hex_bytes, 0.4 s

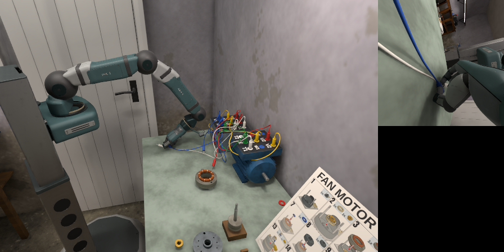R -131 656 961, -45 86 25, -69 -16 -71, 1, tips 18 35 106, 18 58 108, 6 44 63. Base. Camera 657, -2 49 87, 100 3 0

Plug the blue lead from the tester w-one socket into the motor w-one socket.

7A183560499E8576D7FFF8057CF822801821826800800800800800800
